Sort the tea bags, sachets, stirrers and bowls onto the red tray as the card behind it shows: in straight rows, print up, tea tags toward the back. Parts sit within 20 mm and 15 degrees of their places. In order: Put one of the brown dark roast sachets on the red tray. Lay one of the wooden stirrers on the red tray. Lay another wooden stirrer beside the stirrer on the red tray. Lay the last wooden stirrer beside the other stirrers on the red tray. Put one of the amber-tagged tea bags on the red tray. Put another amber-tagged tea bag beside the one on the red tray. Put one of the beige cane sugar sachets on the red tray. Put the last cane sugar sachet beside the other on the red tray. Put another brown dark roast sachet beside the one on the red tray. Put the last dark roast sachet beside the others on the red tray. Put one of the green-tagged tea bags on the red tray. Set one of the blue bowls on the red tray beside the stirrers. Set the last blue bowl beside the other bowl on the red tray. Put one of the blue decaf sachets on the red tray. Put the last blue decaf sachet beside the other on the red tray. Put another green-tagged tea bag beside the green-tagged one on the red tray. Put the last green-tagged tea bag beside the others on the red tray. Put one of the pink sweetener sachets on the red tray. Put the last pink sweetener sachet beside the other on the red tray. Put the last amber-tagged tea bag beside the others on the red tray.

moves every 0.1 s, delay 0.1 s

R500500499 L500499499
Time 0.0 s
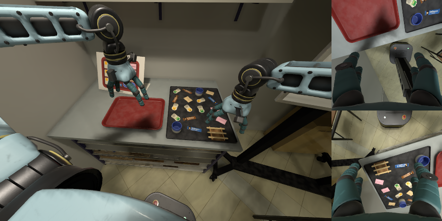C548 R561596319500600500406500535111t519434631i519566631m481566631r481434631e600520256 L465572333500600500594500465112t519566631i519434631m481434631r481566631e402515289 E521548

B497503500
B490510500
B481519500
B473528500
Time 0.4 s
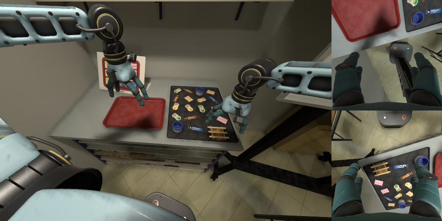C548 R560596319499600499406500535111t519434631i519566631m481566631r481434631e598520255 L464572333499600500594500465112t519566631i519434631m481434631r481566631e400515287 E521548

B465535501
R496498498 L495500498 B460540501
B457543500
B457544500
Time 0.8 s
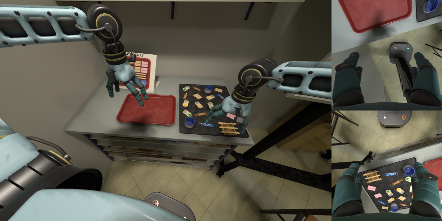C548 R561595319500600500406500535111t519434631i519566631m481566631r481434631e600520256 L465572333500600500594500465112t519566631i519434631m481434631r481566631e402515288 E521548

B459542501
B463538501
B468532500
B475524500
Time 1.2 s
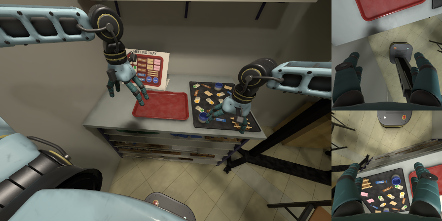C548 R562595320500600500406500535111t519434631i519566631m481566631r481434631e601520257 L465572334500600500594500465112t519566631i519434631m481434631r481566631e404515289 E521548

B484515500
B494506500
hold
hold
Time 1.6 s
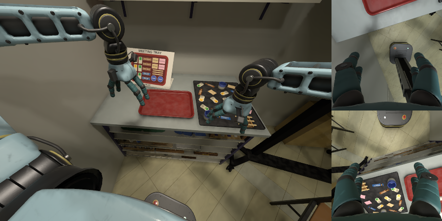C548 R562596320500600500406500535111t519434631i519566631m481566631r481434631e600520256 L465572333500600500594500465112t519566631i519434631m481434631r481566631e403514289 E521548

hold
hold
hold
hold
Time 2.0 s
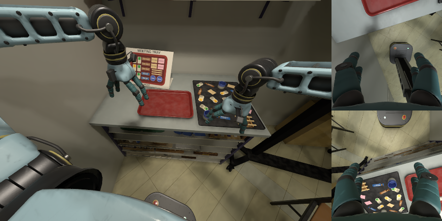C548 R561595319500600500406500535111t519434631i519566631m481566631r481434631e600520257 L465572333500600500594500465112t519566631i519434631m481434631r481566631e403515289 E521548

hold
hold
R504493506502502502500t500512500i500488500m500488500r500512500 L498496492500494500500t500488500i500512500m500512500r500488500
R506485514504503505500 L493491482500487500500
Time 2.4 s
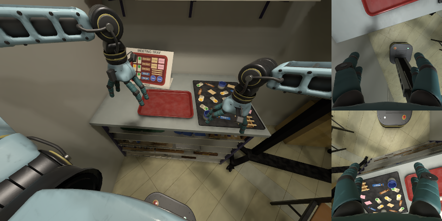C548 R561595320500600500406500535111t519436631i519564631m481564631r481436631e600520256 L464572333500600500594500466112t519564631i519436631m481436631r481564631e402515288 E521548

R511472524507505510500t500511500i500489500m500489500r500511500 L487485470500476500500t500489500i500511500m500511500r500489500
R517462532510507514500t500510499i500490499m500490499r500510499 L482482461500467500500t500489499i500510499m500510499r500490499
R526452540514509519500t500511500i500490500m500490500r500510500 L480480456500461501500t500489500i500511500m500511500r500489500
R534447545518510524500t500511500i500489500m500489500r500511500 L480480456500460501500t500489500i500511500m500511500r500489500
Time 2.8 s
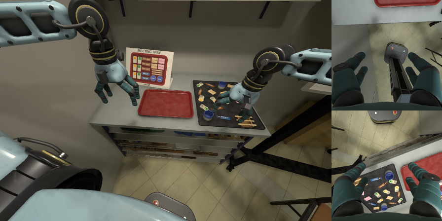C548 R566584331485598511411482541082t519452631i519550631m481550631r481450631e604522254 L459566322501600501600499500082t519548631i519450631m481450631r481550631e395518280 E521548

R543448547522510528500t500512500i500489500m500489500r500511500 L482482460499464501500t500488500i500512500m500512500r500488500
R549455548525511531500t500511500i500489500m500489500r500511500 L485484465499470501500t500488500i500511500m500511500r500489500
R550470548528511532500t500511500i500489500m500489500r500511500 L488488472498479501500t500488500i500511500m500511500r500489500
R546487548530511533500t500512500i500489500m500489500r500511500 L491491480499486501500t500495500i500512500m500512500r500488500
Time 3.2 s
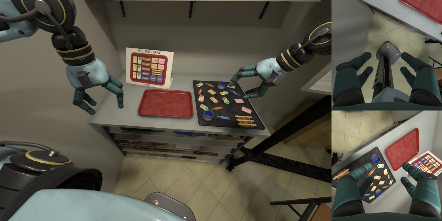C548 R582567351452577542433437539053t519467631i519536631m481536631r481464631e611530252 L453560309501600501592499539052t519532631i519464631m481464631r481536631e389522272 E521548

R532505546532512532500t500512500i500488500m500488500r500512500 Lt500495500i500505500m500505500r500495500
R516517543533512532500t500505500i500488500m500488500r500512500 L497498494t500496500i500505500m500505500r500495500
R498519536533513532500t500506500i500494500m500494500r500506500 Lt500496499i500505499m500505499r500495499
R485513528532514532500i500494500m500494500r500506500 Lt500487497i500520495m500520495r500480495
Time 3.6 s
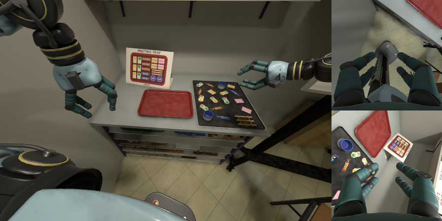C548 R585570366437534570468407517033t519476631i519525632m481525632r481475632e616549251 L452560307500600501591500542041t519528631i519471631m481471631r481529631e388523269 E521548

R480500516529516532500t500506499i500494498m500494498r500507498 Lt500495499i500507499m500507499r500493499
R482487505526516531500t500512496i500482494m500482494r500519494 Lt500502501i500498501m500498501r500502501
R490475496523515530500t500499500i500498500m500498500r500501500
R499467489521514528500t500497501i500502501m500502501
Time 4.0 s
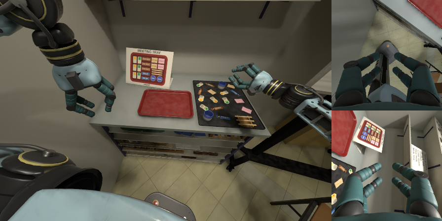C548 R579565369446490584504400491016t519483630i519515629m481515629r481485629e617570247 L452560307500600500591500542037t519527631i519474631m481474631r481526631e388523270 E521548

R509460483519513527500 Li500497500m500497500r500503500
R517456478519512526500
R526451471519512527500
R534447465519512527500
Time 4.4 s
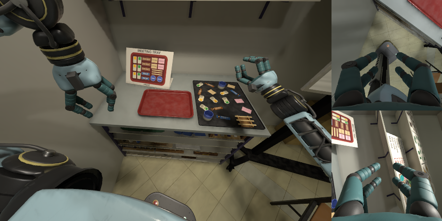C548 R586549362466459585530410469026t519479631i519521631m481521631r481479631e613587241 L452560307500600500591500542040t519528631i519472631m481472631r481528631e388523270 E521548

R542446458519511527500
R546446452520510526500
R547448447520509524500
R547450444520508522500
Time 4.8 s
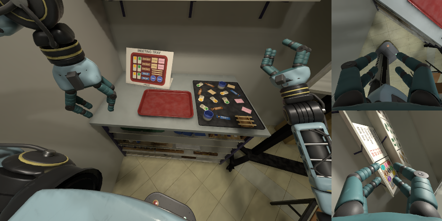C548 R602530346491436576549430448026t519479631i519521631m481521631r481478631e604601237 L452560307500600500591500542040t519528631i519472631m481472631r481528631e388523270 E521548

R546452440521507520500
R544454437521505518500
R541457434522504516500
R538459431522503514500 L500499499
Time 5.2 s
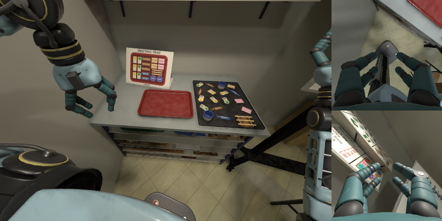C548 R616516328508422562557452433026t519479631i519521631m481521631r481478631e597607236 L452560307500600500591500542040t519528631i519472631m481472631r481528631e388523270 E521548

R535461428523502512500
R532463425524501510500
R528465423525501509500
R525468421526500507500
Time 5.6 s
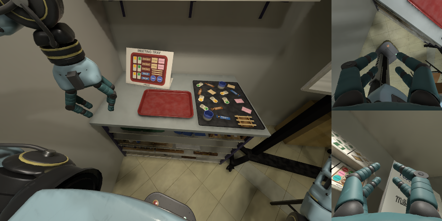C548 R629502300520409537561482423026t519479631i519521631m481521631r481478631e593610237 L452560307500600500591500542040t519528631i519472631m481472631r481528631e388523270 E521548

R521471419527500505500
R518474417528499503500
R514479415529499502500
R511483413530499501500
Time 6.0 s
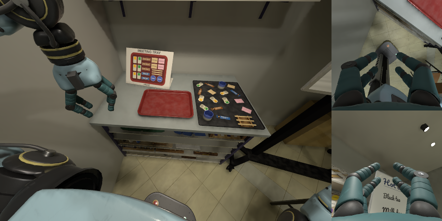C548 R635494275523404512562505422026t519479631i519521631m481521631r481478631e591610239 L452560307500600500591500542040t519528631i519472631m481472631r481528631e388523270 E521548

R508488412530500500500
R505493412531500498500e492495519
R503500411532500497500
R501506412533500496500
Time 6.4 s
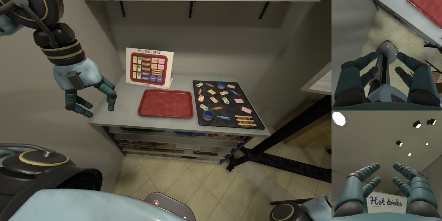C548 R638491245522405479563531429026t519479631i519521631m481521631r481478631e589609244 L452560307500600500591500542040t519528631i519472631m481472631r481528631e388523270 E521548

R499513413534501495500
R497520414535501495500
R496528416536502494500
R494535420537502494500
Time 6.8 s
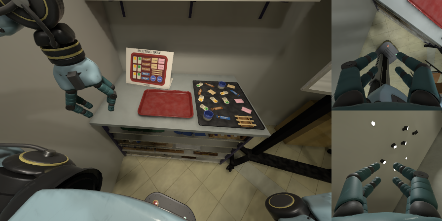C548 R638499212516422440565554447026t519479631i519521631m481521631r481478631e588606249 L452560307500600500591500542040t519528631i519472631m481472631r481528631e388523270 E521548

R494544425538503493500
R493551430540503493500
R494559437541503493500
R494566444542503494500e496471532
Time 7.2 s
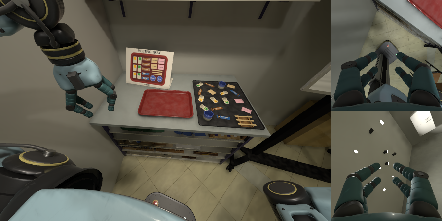C548 R636515190509450414568566469026t519479631i519521631m481521631r481478631e587601257 L452560307500600500591500542040t519528631i519472631m481472631r481528631e388523270 E521548

R495573454543504494500e496468532
R496578464544504495500
R497582477545504495500
R499584488546504496500
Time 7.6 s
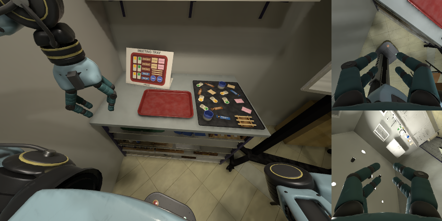C548 R635545176503502400572569504026t519479631i519521631m481521631r481478631e585591267 L452560307500600500591500542040t519528631i519472631m481472631r481528631e388523270 E521548

R501584501547504496500
R503582513547503497500
R504579528547502498500
R505575540548501499500e497452518
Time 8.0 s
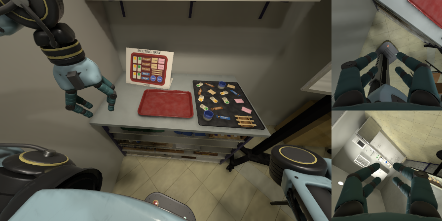C548 R636571180501548412574559532026t519479631i519521631m481521631r481478631e584578274 L452560307500600500591500542040t519528631i519472631m481472631r481528631e388523270 E521548

R506566551548500500500e498449515
R507557559547500500500
R508546567546499500500
R508536571545498501500
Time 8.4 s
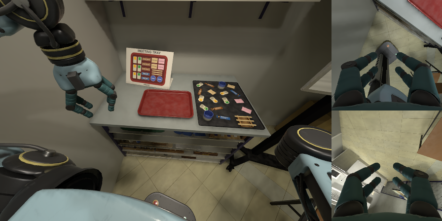C548 R638594200500586449574534558026t519479631i519521631m481521631r481478631e583562278 L452560307500600500591500542040t519528631i519472631m481472631r481528631e388523270 E521548

R507524570542496501500
R505514563536496501500
R503506549528497500500
R502502534519498500500
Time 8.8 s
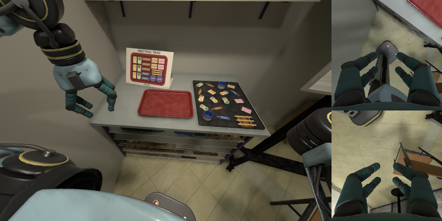C548 R640601224500600490571507570026t519479631i519521631m481521631r481478631e582550279 L452560307500600500591500542040t519528631i519472631m481472631r481528631e388523270 E521548

R501500518511499500500
hold
hold
R500500499
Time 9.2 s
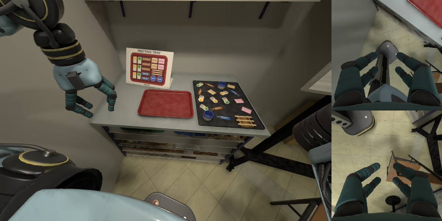C548 R640601229500600500571500571026t519479631i519521631m481521631r481478631e582548279 L452560307500600500591500542040t519528631i519472631m481472631r481528631e388523270 E521548

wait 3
R500500498
L499499498
R500500497
hold
hold
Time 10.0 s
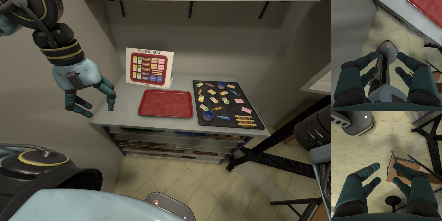C548 R640601229500600500571500571026t519479631i519521631m481521631r481478631e583548279 L452560307500600500591500542040t519528631i519472631m481472631r481528631e388523270 E521548

L500500498
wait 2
B500500501
B500498505
B500496511
B500494517
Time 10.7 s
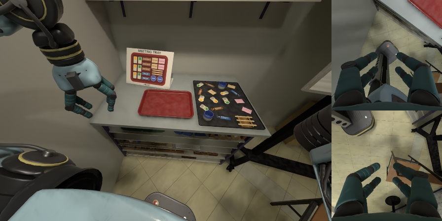C548 R640601229500600499571500571026t519479631i519521631m481521631r481478631e583548278 L452560307500600500591500542040t519528631i519472631m481472631r481528631e388523270 E521548

B500492523
R500500499 B500490529
B501488534
B501486539
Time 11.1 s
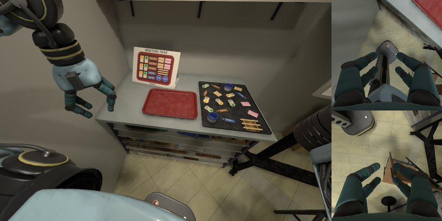C548 R640601229500600500571500571026t519479631i519521631m481521631r481478631e583548279 L452560307500600500591500542040t519528631i519472631m481472631r481528631e388523270 E521548

B501484545
B501482550
B501480554
B501479558
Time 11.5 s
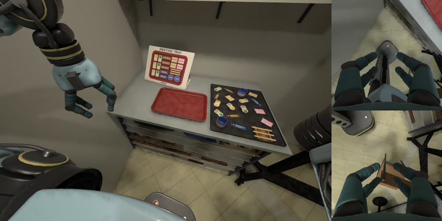C548 R640601229500600499571500571026t519479631i519521631m481521631r481478631e583548279 L452560307500600500591500542040t519528631i519472631m481472631r481528631e388523270 E521548

B502478563
B502477567
B502475570
B502474573
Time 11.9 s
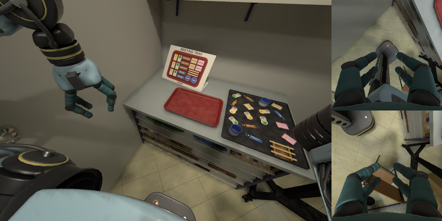C548 R640601229500600499571500571026t519479631i519521631m481521631r481478631e583548278 L452560307500600500591500542040t519528631i519472631m481472631r481528631e388523270 E521548

B502473575
B502472578
B502472580
B502471582
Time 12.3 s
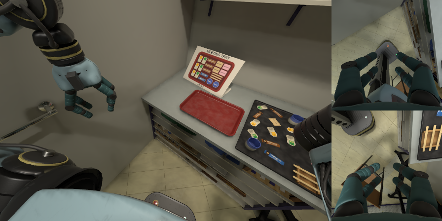C548 R640601229500600499571500571026t519479631i519521631m481521631r481478631e583548279 L452560307500600500591500542040t519528631i519472631m481472631r481528631e388523270 E521548

B503471583
B503470584
B503470584
B503470584
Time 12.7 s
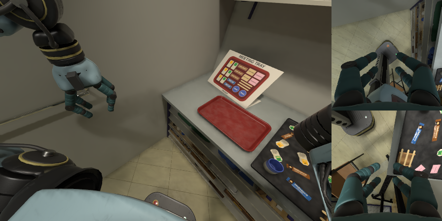C548 R640601229500600499571501571026t519479631i519521631m481521631r481478631e583548279 L452560307500600500591500542040t519528631i519472631m481472631r481528631e388523270 E521548

B502471584
B502471583
B503471582
B503471580
